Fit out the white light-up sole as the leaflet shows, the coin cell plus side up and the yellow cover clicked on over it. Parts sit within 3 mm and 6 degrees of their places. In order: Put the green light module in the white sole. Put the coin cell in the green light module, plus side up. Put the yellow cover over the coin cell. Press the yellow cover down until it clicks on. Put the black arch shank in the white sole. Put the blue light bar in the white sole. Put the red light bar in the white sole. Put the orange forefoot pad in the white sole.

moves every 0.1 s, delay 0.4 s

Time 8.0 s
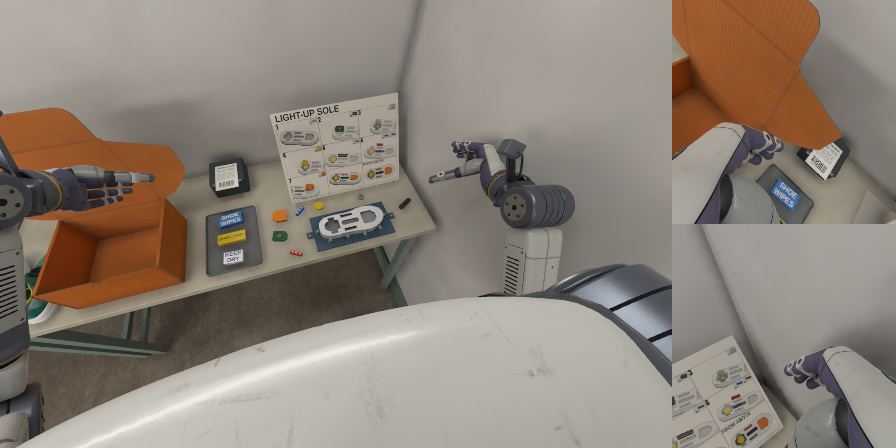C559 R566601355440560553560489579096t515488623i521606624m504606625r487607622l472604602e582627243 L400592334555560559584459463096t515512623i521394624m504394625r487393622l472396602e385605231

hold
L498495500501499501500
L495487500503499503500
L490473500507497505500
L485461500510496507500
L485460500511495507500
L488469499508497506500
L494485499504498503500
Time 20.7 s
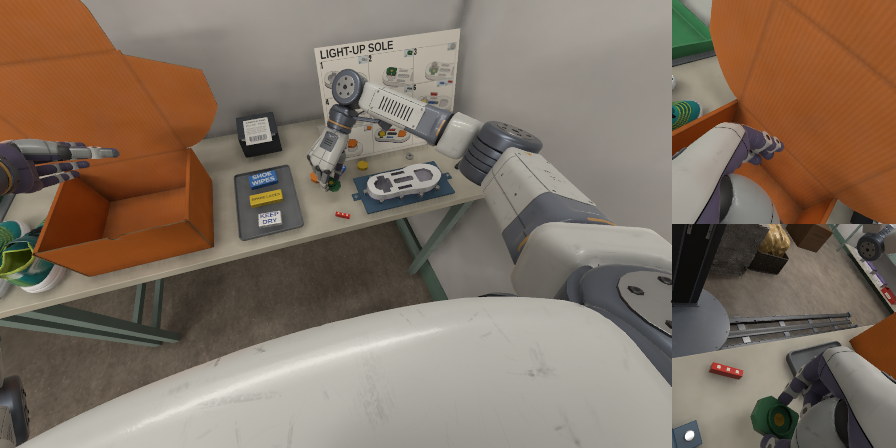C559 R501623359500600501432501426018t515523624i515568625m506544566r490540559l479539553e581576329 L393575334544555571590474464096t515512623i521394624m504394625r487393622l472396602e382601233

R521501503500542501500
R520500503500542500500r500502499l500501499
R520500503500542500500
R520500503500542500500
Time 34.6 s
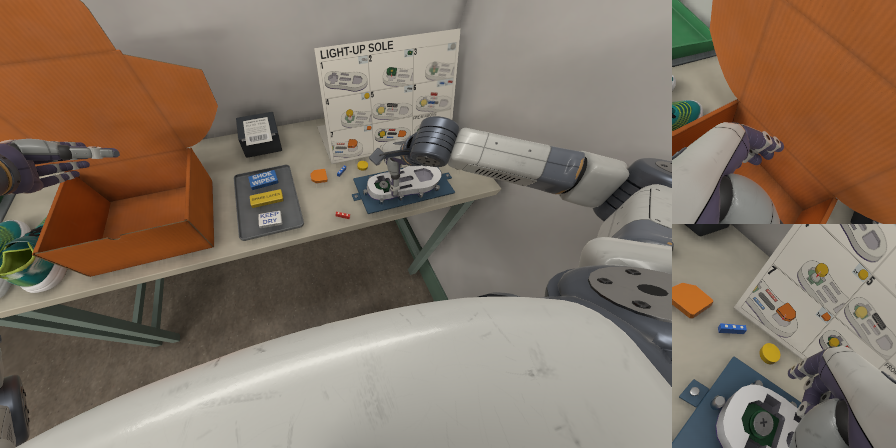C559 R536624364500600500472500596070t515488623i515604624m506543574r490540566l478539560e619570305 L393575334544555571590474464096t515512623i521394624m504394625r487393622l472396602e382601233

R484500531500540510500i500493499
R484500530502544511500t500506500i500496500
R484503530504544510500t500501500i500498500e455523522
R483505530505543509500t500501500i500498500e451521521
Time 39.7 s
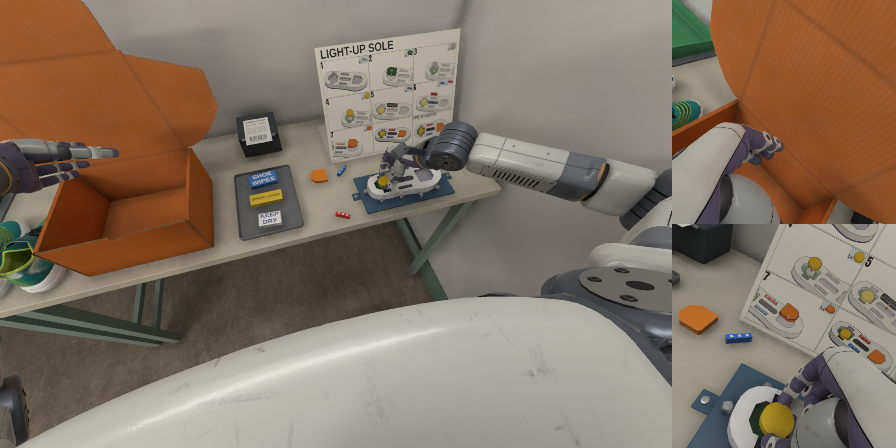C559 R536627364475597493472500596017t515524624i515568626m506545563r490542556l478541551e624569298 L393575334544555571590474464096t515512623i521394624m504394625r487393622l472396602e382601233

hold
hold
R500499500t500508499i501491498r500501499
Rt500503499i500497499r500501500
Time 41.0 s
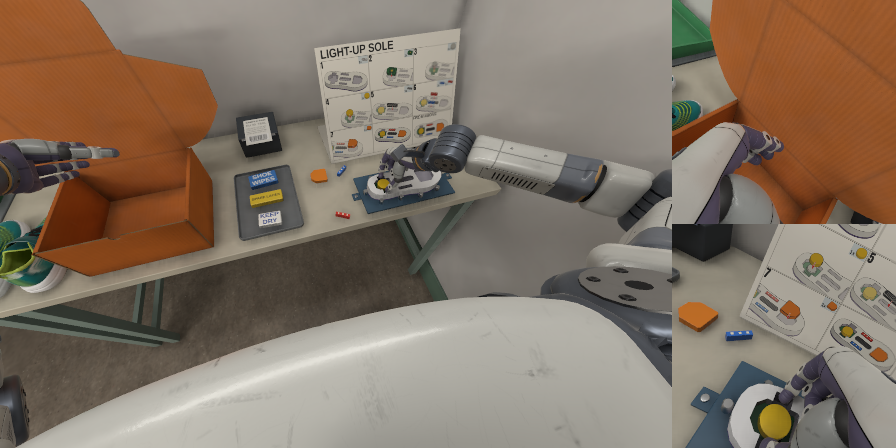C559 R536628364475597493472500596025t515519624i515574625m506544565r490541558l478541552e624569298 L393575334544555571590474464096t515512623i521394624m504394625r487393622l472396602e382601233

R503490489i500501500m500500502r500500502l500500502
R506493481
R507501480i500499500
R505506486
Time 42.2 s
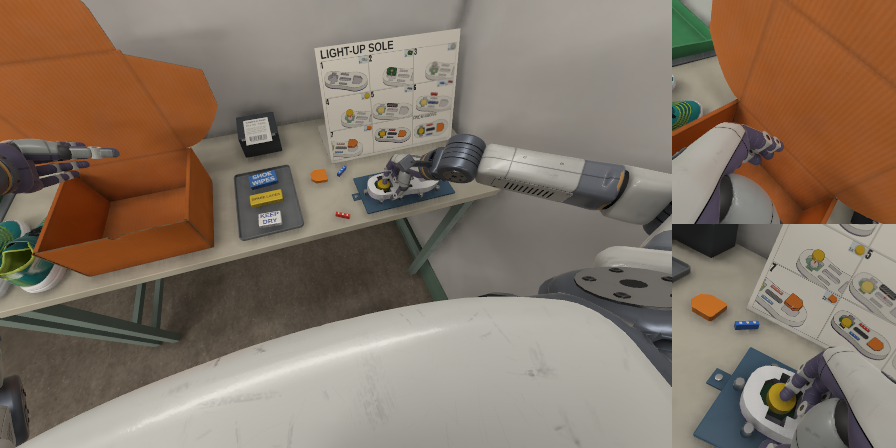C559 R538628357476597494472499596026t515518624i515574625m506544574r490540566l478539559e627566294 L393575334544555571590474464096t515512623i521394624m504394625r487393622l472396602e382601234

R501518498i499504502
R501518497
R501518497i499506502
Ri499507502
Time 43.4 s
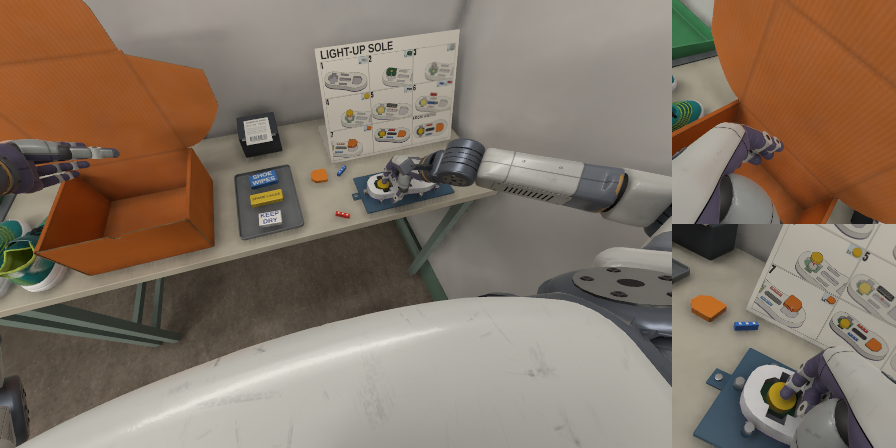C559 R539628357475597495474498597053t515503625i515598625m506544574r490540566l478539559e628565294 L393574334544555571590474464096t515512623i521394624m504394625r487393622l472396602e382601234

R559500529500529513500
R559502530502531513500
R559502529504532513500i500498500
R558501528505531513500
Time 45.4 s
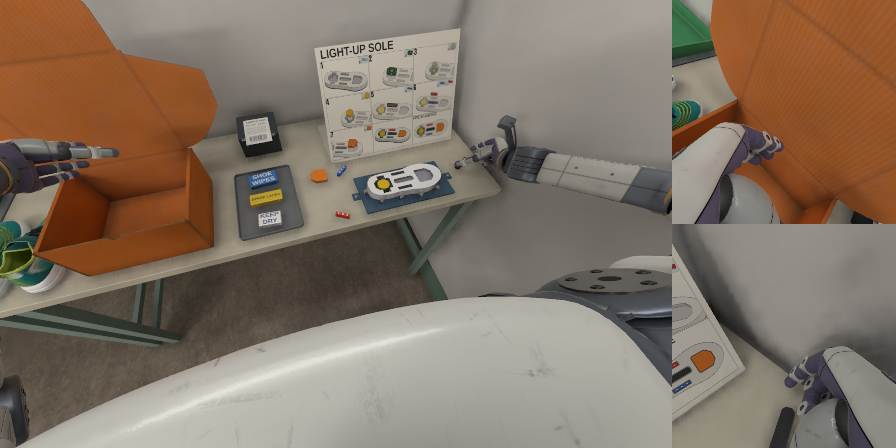C559 R601631390452574547570500571050t515502624i515590625m506544574r490540566l478539559e634556284 L393575334544555571590474464096t515512623i521394624m504394625r487393622l472396602e382601233

Rt500504500i500495500
R500501500t500504500i500495500
Rt500504500i500495500
Rt500504500i500495500
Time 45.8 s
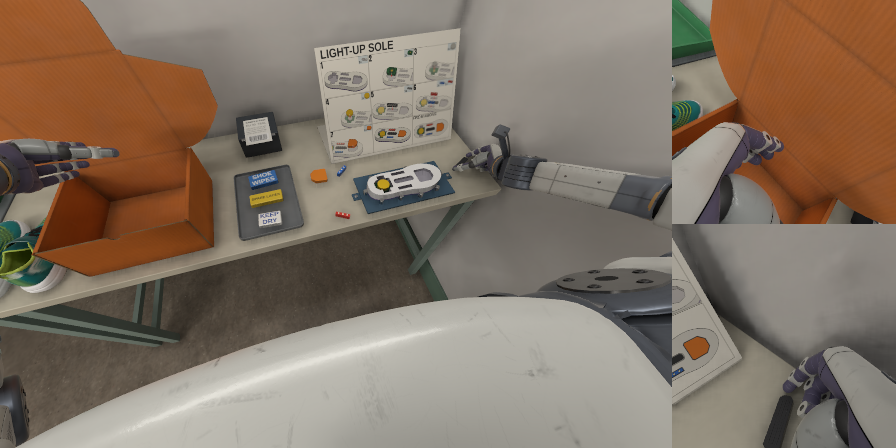C559 R601636390452574547570500571041t515508624i515584625m506544574r490540566l478539559e633559284 L393575334544555571590474464096t515512623i521394624m504394625r487393622l472396602e382601233

Rt500503500i500496500
Rt501507500i501492500m500500498r500500497l501500498
Rt501511499i501489499m500500497
R500495500m500500497r500500497l501500497
R500487500500501500500t500513499i501488498m500500497r500500497
R494476497500503500500m500500497r500500497l501500498
R484467492500506500500m500500497r500500497l500500498
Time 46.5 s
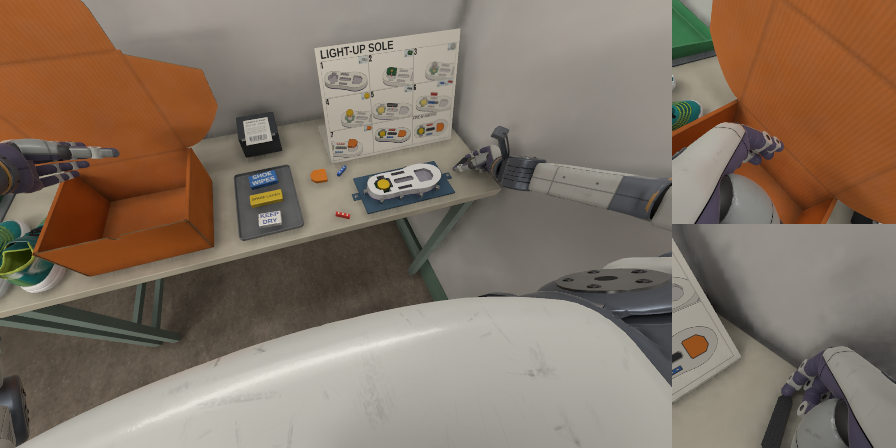C559 R601636390452574547570500571036t515510625i515580626m506544573r490540565l479539558e633559285 L393575334544555571590474464096t515512623i521394624m504394625r487393622l472396602e382601233

R468470485500510500500m500500497r500500497l500500498
R454480480500513500500
R445493475500516500500t501513499m500500497r500501497l500501498e492520514
R442499474500517500500e486531522
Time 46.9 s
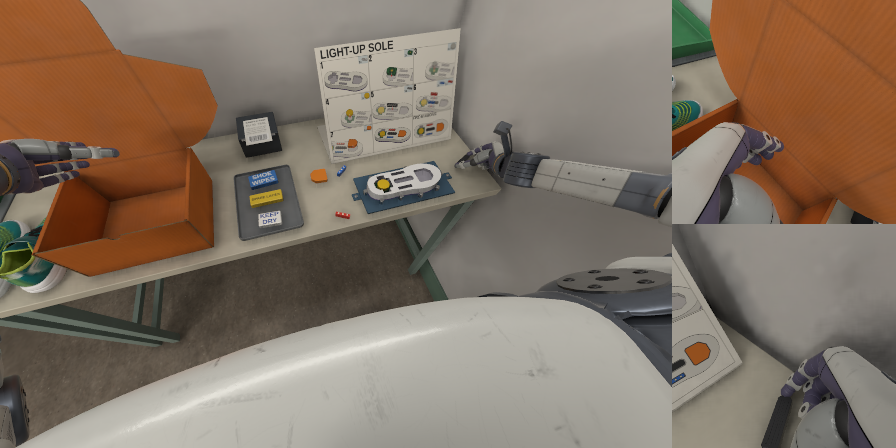C559 R600630390453574548572500569035t515511624i515579625m506544569r490540561l479539556e634555283 L393575334544555571590474464096t515512623i521394624m504394625r487393622l472396602e382601233

R441500474500518500500m500500497r500501498l500501498e480540528
R441501474500517500500e472547532
R442501474500516500500m500501498r500501499l500501499
R445502475500514500500
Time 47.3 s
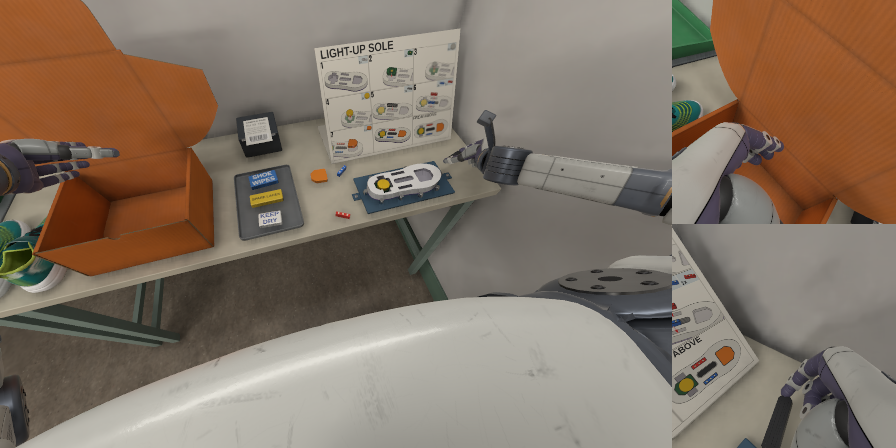C559 R584623382463574556583500555035t515511624i515579625m507544566r490541558l479540553e632559287 L393575334544555571590474464096t515512623i521394624m504394625r487393622l472396602e382601233

R454504479500511500500
R467507486500506500500r499501499
R481509492500503500500
R492508497
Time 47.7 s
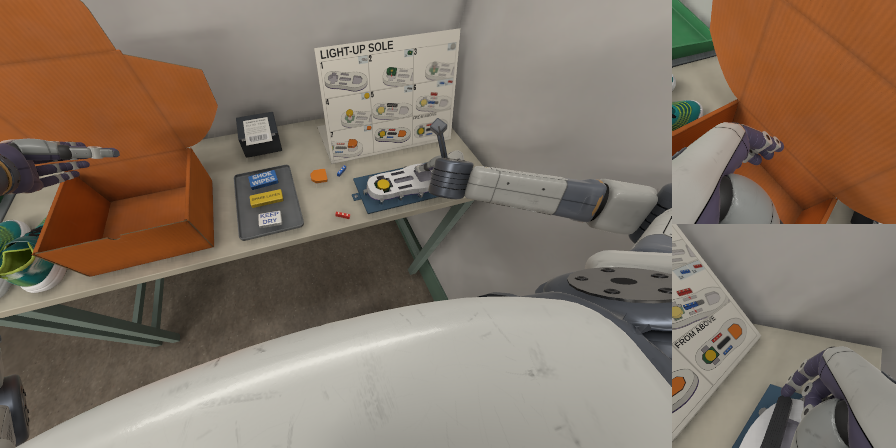C559 R562623372476574562593500536036t515511624i515579625m507544563r490542557l478541552e621577298 L393575334544555571590474464096t515512623i521394624m504394625r487393622l472396602e382601233

R498505499
hold
hold
hold
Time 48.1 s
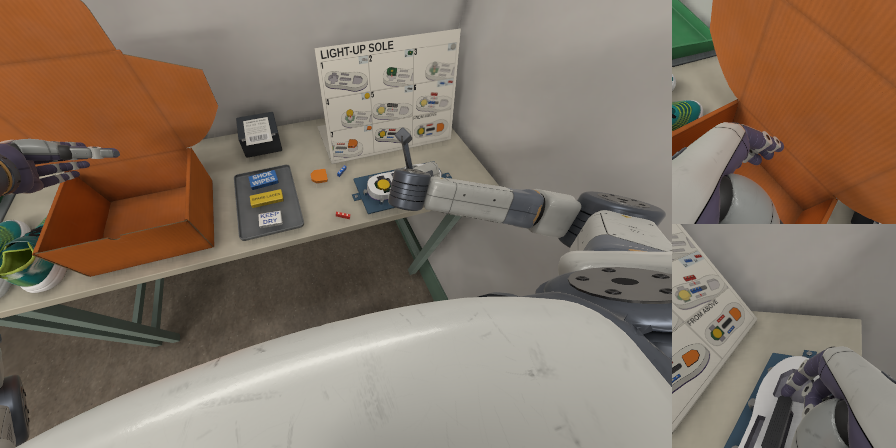C559 R551626367481574564596500528036t515511624i515579625m506545563r490542556l478541551e612586302 L393575334544555571590474464096t515512623i521394624m504394625r487393622l472396602e382601233

R500502499511500502500e501509491
R500505498521501504500e502519481
R499505497519500504500e501520480
R500502498509500502500e500513487
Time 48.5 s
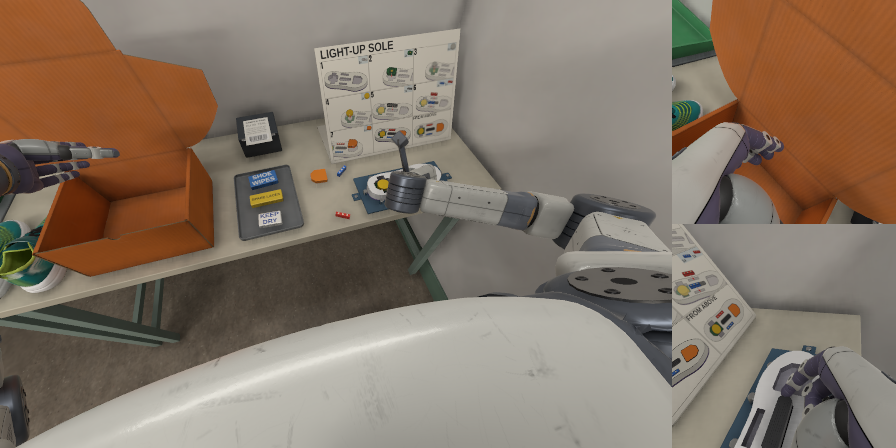C559 R551626367481574564596500528036t515511624i515579625m506545563r490542556l478541551e612587302 L393575334544555571590474464096t515512623i521394624m504394625r487393622l472396602e382601233

R500501500
R500503500e498507495
hold
hold
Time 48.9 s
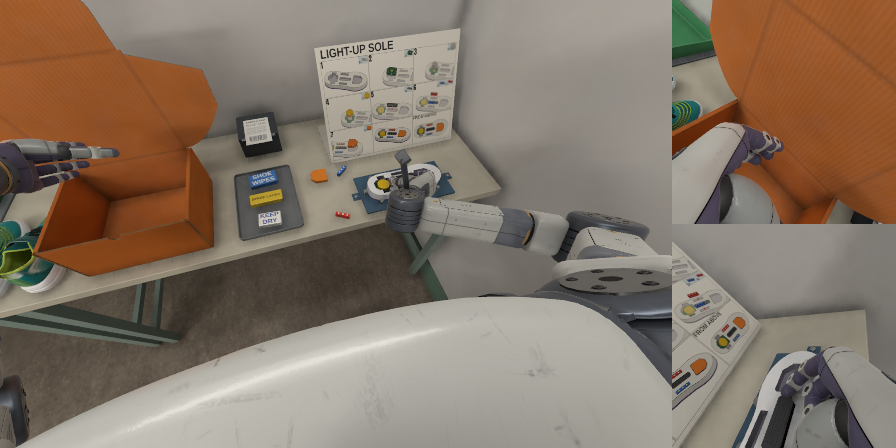C559 R551627367479559578596498528036t515511624i515579625m506545563r490542556l478541551e613592297 L393574334544555571590474464096t515512623i521394624m504394625r487393622l472396602e382601233

hold
hold
hold
R500500500500500501500e500504495
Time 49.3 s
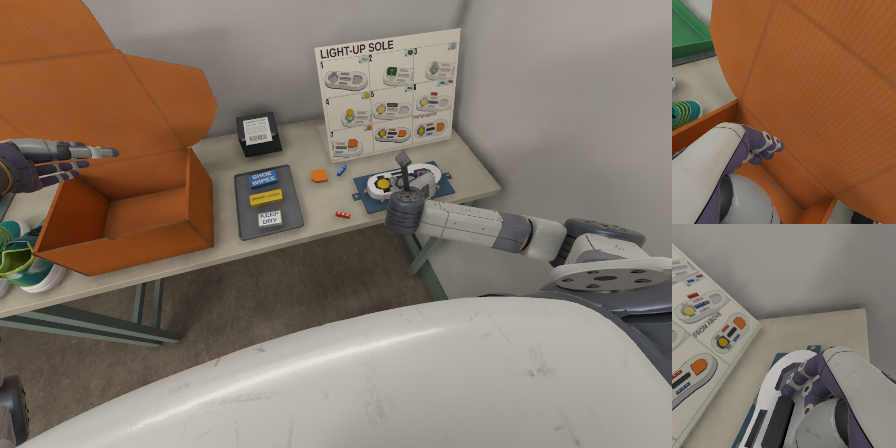C559 R551628367479559578596498528036t515511624i515579625m506545563r490542556l478541551e612594295 L393574334544555571590474464096t515512623i521394624m504394625r487393622l472396602e382601233

R500499501500499501500e500505493
R501498501500499502500e500505492
hold
hold
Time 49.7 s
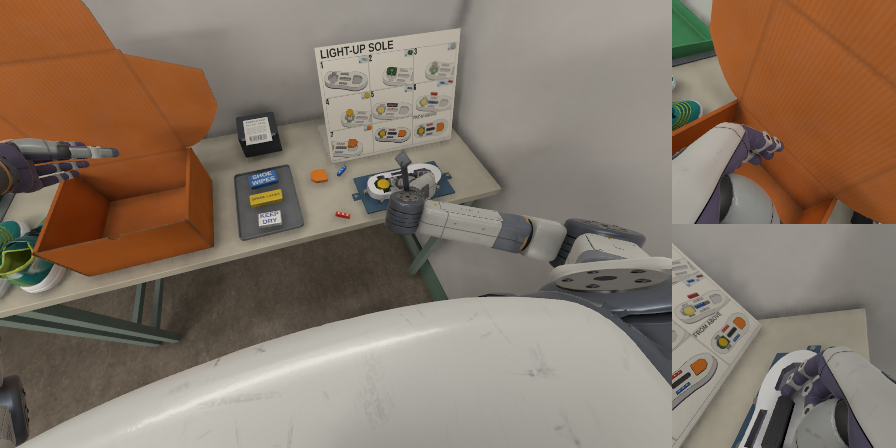C559 R551628367479559578596499528036t515511624i515579625m506545563r490542556l478541551e612594295 L393574334544555571590474464096t515512623i521394624m504394625r487393622l472396602e382601233

hold
R500501500
R500502500499500501500e498504497
hold
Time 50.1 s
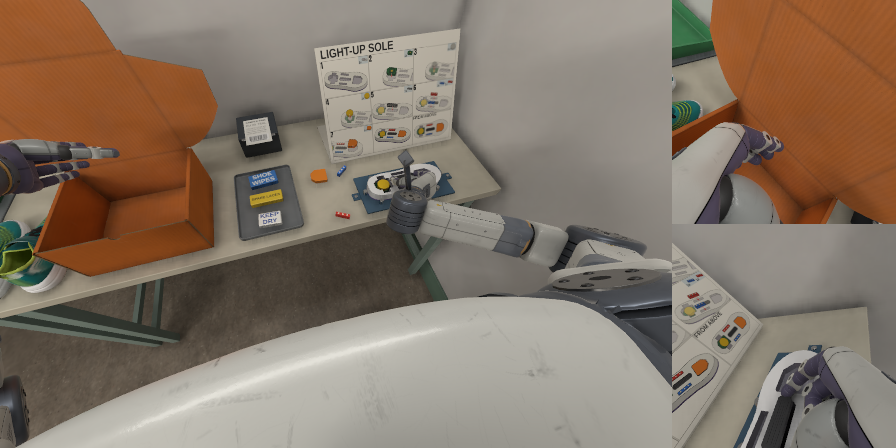C559 R551627367477559577596500528036t515511624i515579625m506545563r490542556l478541551e613596292 L393575334544555571590474464096t515512623i521394624m504394625r487393622l472396602e382601233

hold
hold
hold
Re497506496
R500499500501500499500e497508494
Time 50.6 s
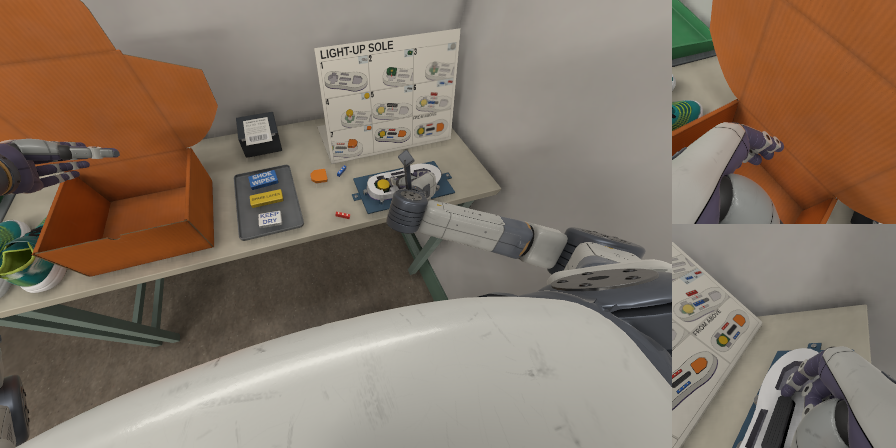C559 R551628367476559577596501528036t515511624i515579625m506545563r490542556l478541551e613597292 L393575334544555571590474464096t515512623i521394624m504394625r487393622l472396602e382601233

R500498500e496510492
hold
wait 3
R500500500499501497500
R500500499498501495500e494507499
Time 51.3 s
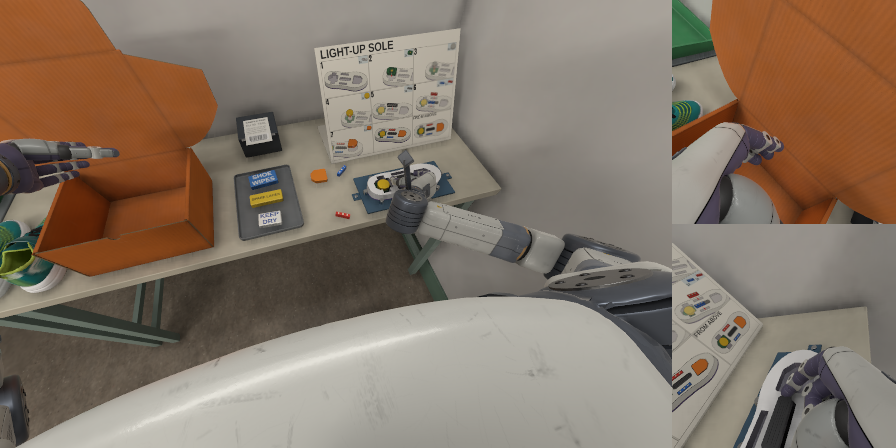C559 R551627367477559577596500528036t515511624i515579625m506545563r490542556l478541551e612599290 L393575334544555571590474464096t515512623i521394624m504394625r487393622l472396602e382601233

R499501500
Re496508494
R500501500
hold
hold
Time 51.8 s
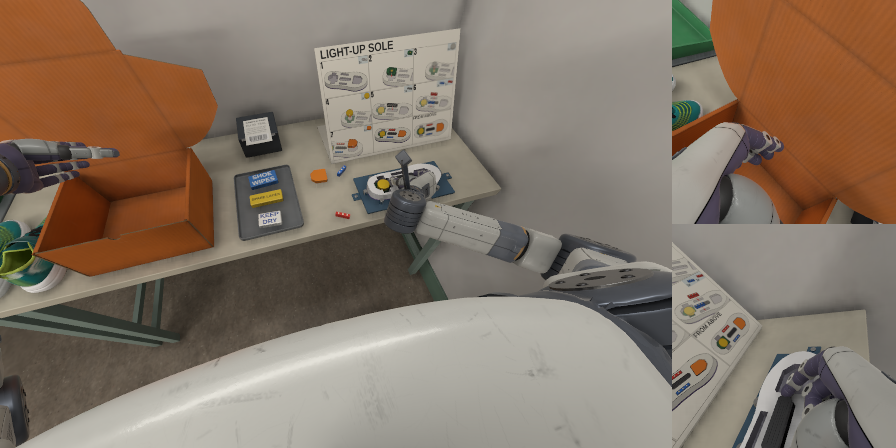C559 R551627367480561577596497528036t515511624i515579625m506545563r490542556l478541551e610601289 L393575334544555571590474464096t515512623i521394624m504394625r487393622l472396602e382601233

hold
R500501500t500507500i500494500e499503497
Rt500499500i500499500e498505495
Rt500498500i500502500
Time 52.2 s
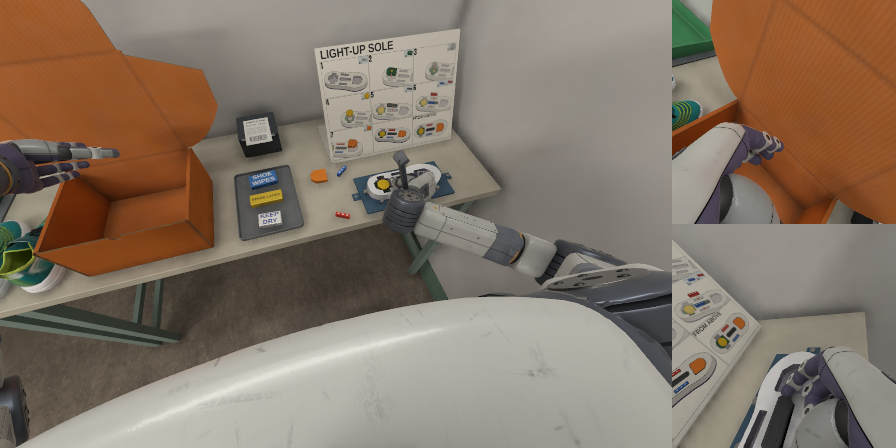C559 R551628367480561577596497528036t515511624i515579625m506545563r490542556l478541551e609602288 L393575334544555571590474464096t515512623i521394624m504394625r487393622l472396602e382601233

R500501500t499495500i500504500
Rt499494500i500508500m500499503r500499502l500499502
Rm500499507r501497503l500499504
Rt500499500i500504500m500498507r500498506l500499503
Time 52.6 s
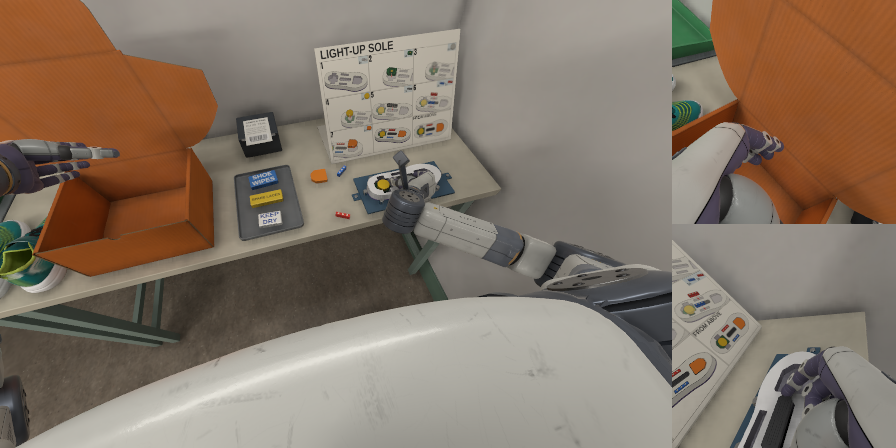C559 R551628367480561577596497528037t516510625i515580625m506545563r490542556l478541551e609603287 L393575334544555571590474464096t515512623i521394624m504394625r487393622l472396602e382601233

Rm500499507r500499504l501499505
R499499501t500504500i500497500m500500506r500500507l501499505
R497493501500499500500i500496500m500501503r500500504e496506498
R492486503499498499500i500498500m500501502r500500503e491510499
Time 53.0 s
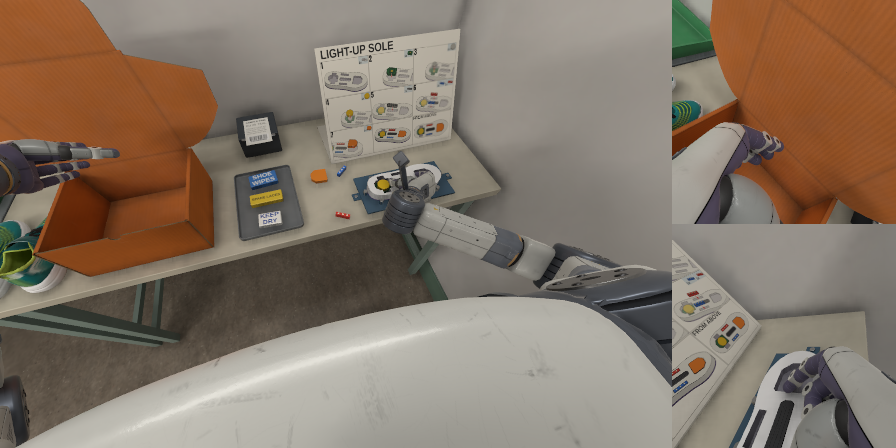C559 R551628367480561577596497528045t515505625i515587625m507544567r490540559l478540554e609604287 L393575334544555571590474464096t515512623i521394624m504394625r487393622l472396602e382601233

R478485508496492499500t500503500i500496500
R462488514492486498500t500499500i501500500
R451494519489478496500t500499500
R446496522486473494500t500499500i500502500
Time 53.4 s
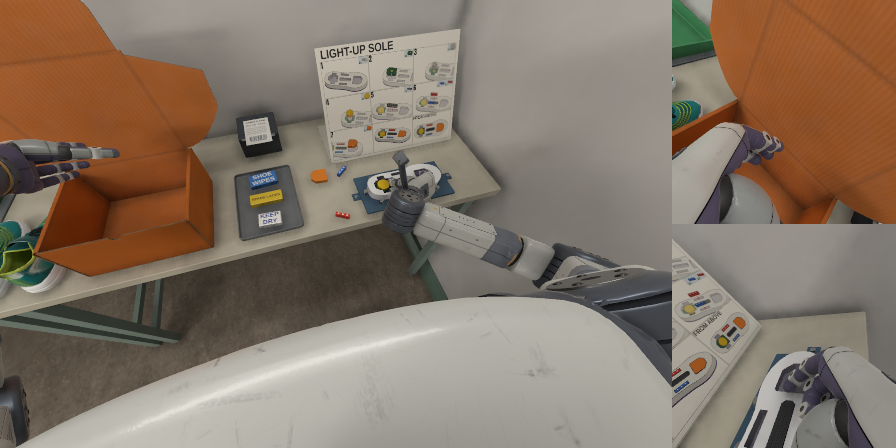C559 R550627367480561576596497528041t515508625i515585625m506543573r490540565l479539559e608605287 L393575334544555571590474464096t515512623i521394624m504394625r487393622l472396602e382601233

R445497523486469492500e480489534
R443498523486469491500e476487537
R445501521488472491500
R450505518490477492500
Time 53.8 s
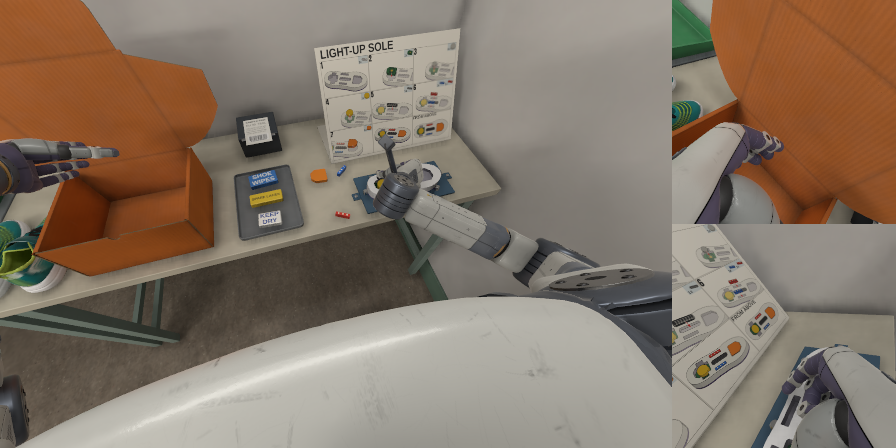C559 R535623372468570564588497547041t515508625i516584625m506544574r490540566l479539559e600606295 L393575334544555571590474464096t515512623i521394624m504394625r487393622l472396602e382601233

R465512512494484494500
R482515507497491497500
R494513502499496499500
hold
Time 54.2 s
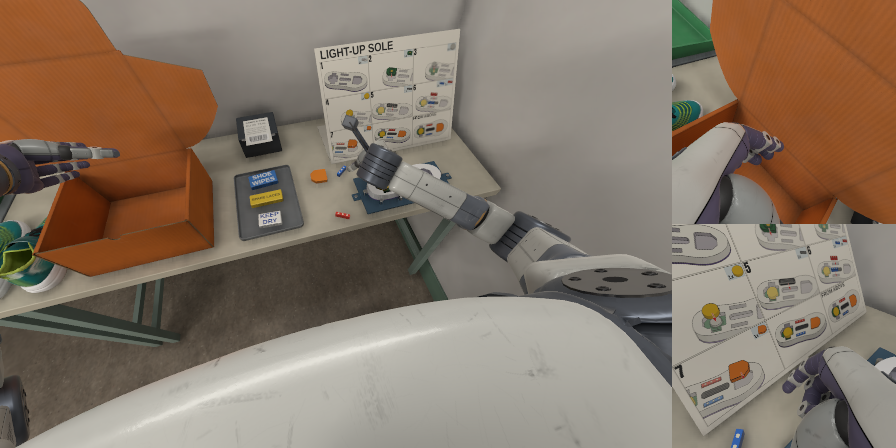C559 R514623379458583536564499577041t515509625i515585625m506544574r490540566l479539559e589603308 L393575334544555571590474464096t515512623i521394624m504394625r487393622l472396602e382601233

hold
hold
R501506500t500504500i500495500
R501513500
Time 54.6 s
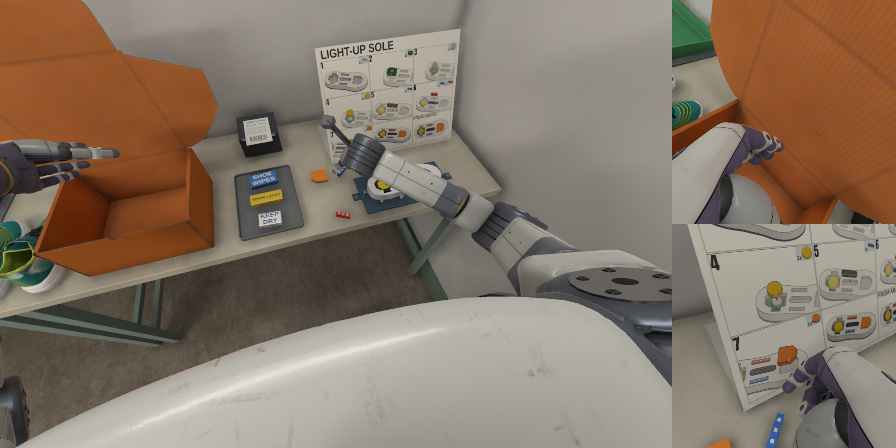C559 R507628381458586527554500584041t515509625i515585625m506544574r490540566l479539559e586603309 L393575334544555571590474464096t515512623i521394624m504394625r487393622l472396602e382601233

R501517500t500504500i500495500
R500515501t500503500i500495500
R500511500t500503500i500495500e500501500
R499507500t500503500i500495500
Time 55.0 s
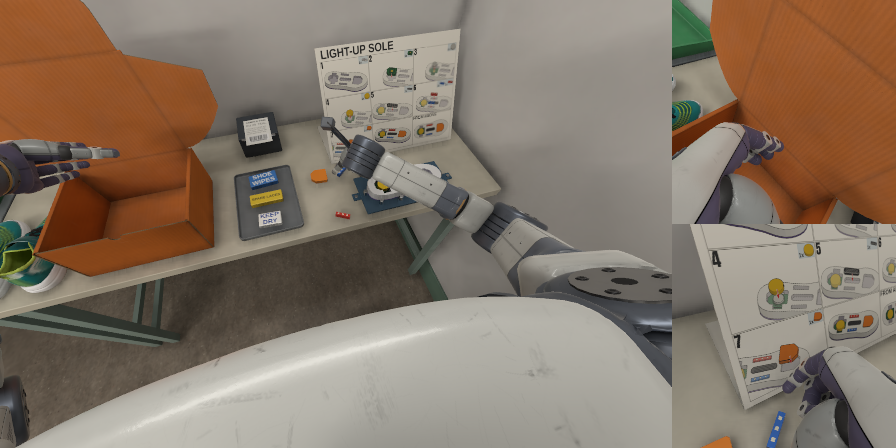C559 R507629381458586527554500584038t515510625i515583625m506544574r490540566l479539559e586604309 L393575334544555571590474464096t515512623i521394624m504394625r487393622l472396602e382601233

R500503500t500504500i500495500
Rt500504500i500495500
Rt500504500i500495500
Rt500505500i500495500
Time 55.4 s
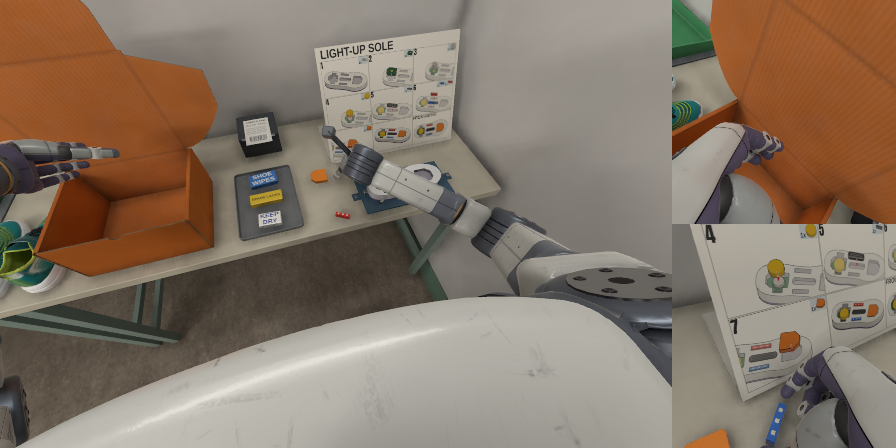C559 R507635381458586527554500584031t515514625i515576625m506544574r490540566l479539559e586605308 L393575334544555571590474464096t515512623i521394624m504394625r487393622l472396602e382601233

Rt500505500i500494500
Rt500503499i500496499
Rt501507498i501492498m500500498r500501498l500500498
R500495500t501512498i502488497m500500497r500500497
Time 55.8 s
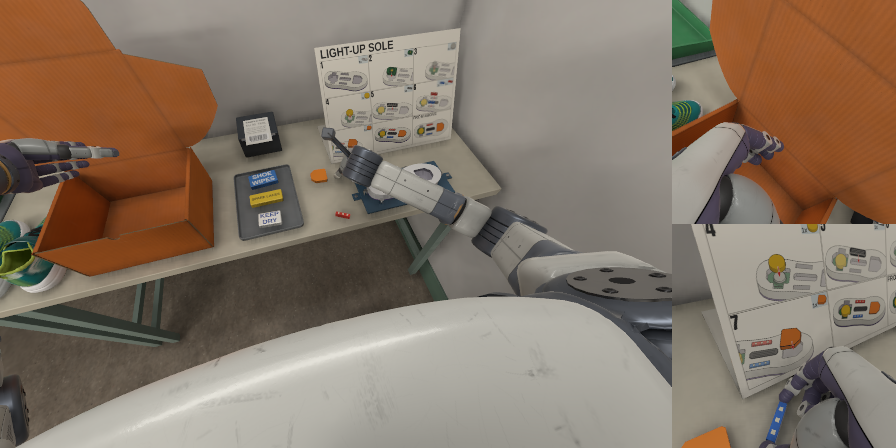C559 R507635382458586527554500584024t515519625i515571626m507544574r490540566l479539559e586604308 L393574334544555571590474464096t515512623i521394624m504394625r487393622l472396602e382601233

R500485500500501500500i502489497m500500497l501500497
R507474496500505500500t500513498m500500497r500500497
R519466489500512500500i501489497m500500497r500500497l501501498
R535470481500519500500t501513498i501489498m500500497l501501498e512495497
R548482475500525500500m500500497r500500497l500500498e518499489
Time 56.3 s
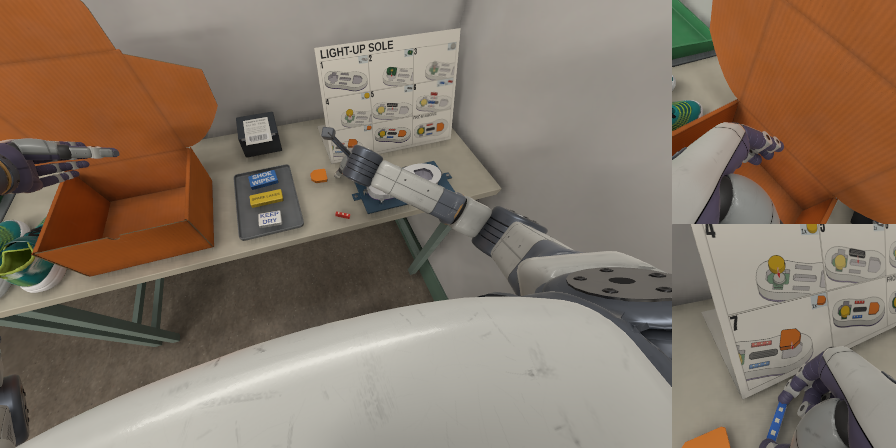C559 R507633381458586528555500584022t515519624i516569625m507544571r490540563l479539557e586604308 L393574334544555571590474464096t515512623i521394624m504394625r487393622l472396602e382601233

R556495471499529500500m500500497l500500498e520502483
R559500469499531500500e519505480
R557501470500529499500t501511498i501488497m500500497r500501498l500501498e520504480
R556502471500526499500e522502479
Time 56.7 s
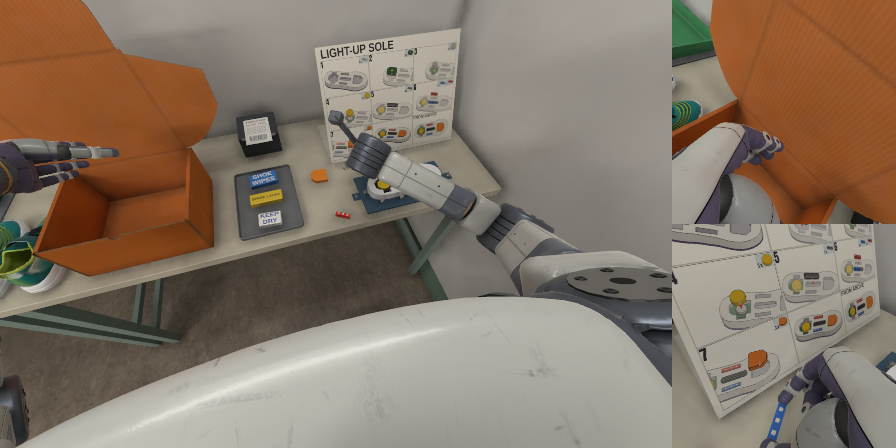C559 R518622376464586536571500570022t515520624i515570625m507544568r490540560l479540555e590603307 L393575334544555571590474464096t515512623i521394624m504394625r487393622l472396602e382601233

R548504476500520499500e522499480
R536507482499513500500t501512498m500501498r500501499l500501499
R521509490499507500500
R509507496
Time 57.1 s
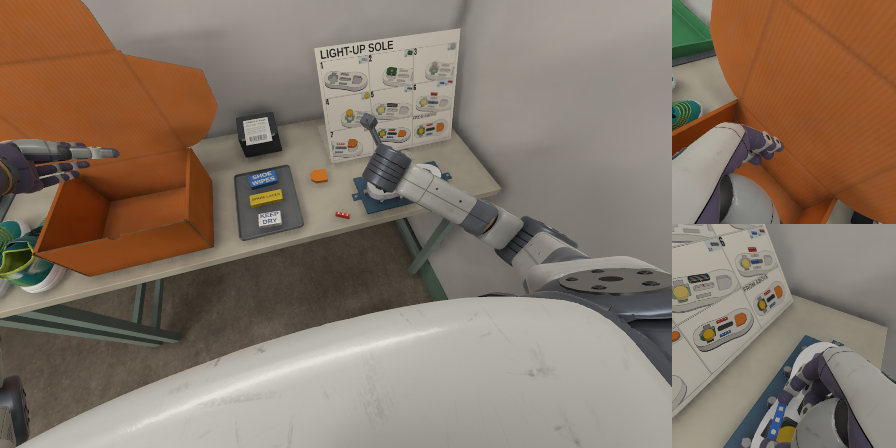C559 R540622365480586546592500540022t515520624i515570625m507544564r490541558l478541552e599604299 L393575334544555571590474464096t515512623i521394624m504394625r487393622l472396602e382601233

R502505499r499501499l500500499
hold
hold
hold
